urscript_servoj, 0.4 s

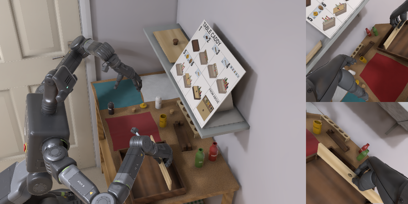R joints 104 66 -77 119 71 -70 45, 529 -244 99, 7 6 -100, 98 20 8, 1, tips 16 35 124, 21 53 126, 4 51 124, -13 48 121, -28 49 109. L joints 128 47 -74 115 -88 89 -131, 459 134 243, 0 0 -100, -93 37 0, 96, tips 15 12 123, 21 -106 124, 4 -106 125, -13 -107 122, -28 -104 102. Torso joints 146. Base. Camera 123 -1398 1468, 23 73 -64, 96 -28 2
servoj([1.8172, 1.1575, -1.3453, 2.0777, 1.2312, -1.2154, 0.7839]) # right
rq_move(251) # right
set_thumb([0.016, 0.035, 0.124]) # right
set_index([0.021, 0.053, 0.126]) # right
set_middle([0.004, 0.051, 0.124]) # right
set_ring([-0.013, 0.048, 0.121]) # right
set_little([-0.028, 0.049, 0.109]) # right
servoj([2.2309, 0.8275, -1.2925, 2.0074, -1.5279, 1.5520, -2.2813]) # left
rq_move(0) # left
set_thumb([0.015, 0.012, 0.123]) # left
set_index([0.021, -0.106, 0.124]) # left
set_middle([0.004, -0.106, 0.125]) # left
set_ring([-0.013, -0.107, 0.122]) # left
set_little([-0.028, -0.104, 0.102]) # left
set_torso([0.146])
set_base([0.000, 0.000, 0.0000])

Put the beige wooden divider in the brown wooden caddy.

servoj([1.8084, 1.1615, -1.3467, 2.0798, 1.2285, -1.2111, 0.7938]) # right
rq_move(255) # right
set_thumb([0.015, 0.071, 0.105]) # right
set_index([0.018, 0.024, 0.110]) # right
set_middle([0.005, 0.045, 0.121]) # right
set_ring([-0.011, 0.041, 0.118]) # right
set_little([-0.027, 0.050, 0.109]) # right
set_base([0.000, 0.000, 0.0002])
